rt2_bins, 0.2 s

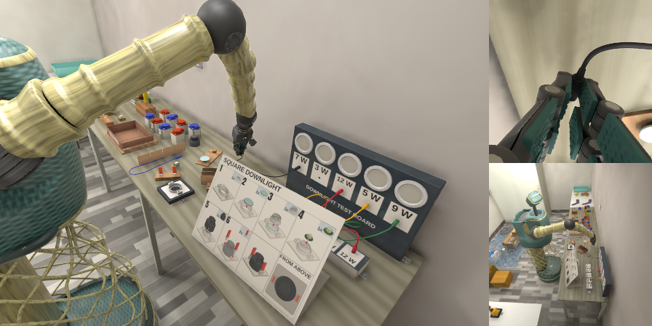R 825 31 85, 12 38 -92, -98 19 -5, 11. Base. Camera 203 -853 685, 51 68 -53, 81 -58 4

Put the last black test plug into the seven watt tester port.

0 126 118 158 113 112 183 254 128 128 128
